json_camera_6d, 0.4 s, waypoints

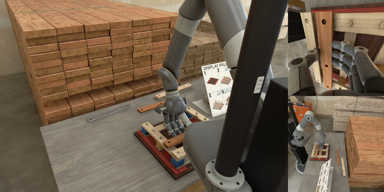R 162 171 968, 20 96 18, -48 -6 87, 34, tips 0 -60 177, 30 -4 167, 0 -4 167, -30 -3 167. Base. Camera 701, 0 -88 -48
{"arm": {"position": [0.162, 0.171, 0.968], "rotation": [-0.852, 0.259, -0.455, -0.485, -0.064, 0.872], "gripper": 0.034, "thumb": [0.000, -0.060, 0.177], "index": [0.030, -0.004, 0.167], "middle": [0.000, -0.004, 0.167], "ring": [-0.030, -0.003, 0.167]}, "base": [0.000, 0.000, 0.000]}

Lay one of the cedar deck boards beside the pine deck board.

{"arm": {"position": [0.162, 0.170, 0.968], "rotation": [-0.853, 0.260, -0.453, -0.483, -0.065, 0.873], "gripper": 0.055, "thumb": [0.000, -0.072, 0.176], "index": [0.030, 0.005, 0.173], "middle": [0.000, 0.005, 0.172], "ring": [-0.030, 0.006, 0.172]}, "base": [0.000, 0.000, 0.000]}
